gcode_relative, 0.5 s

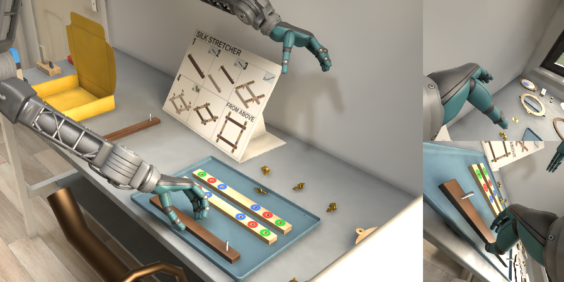R 354 -87 827, 53 8 -84, -4 100 7, 36, tips 15 21 124, 21 72 126, 4 72 125, -12 73 122. L 338 320 1104, 65 -32 -69, -49 -87 -5, 96, tips 15 12 123, 21 -106 124, 4 -106 125, -13 -107 122. Base. Camera 1094 -665 1599, -65 57 -51, 66 75 0

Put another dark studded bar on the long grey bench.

T1 G91 G1 X-0.2 Y-0.5 Z-3.9 A0.0 B0.0 C0.0 S26.7
T1 M100 (thumb) -0.1 5.2 0.0
T1 M100 (index) 0.0 -5.7 0.0
T1 M100 (middle) 0.0 -5.0 0.0
T1 M100 (ring) 0.0 -5.6 0.0
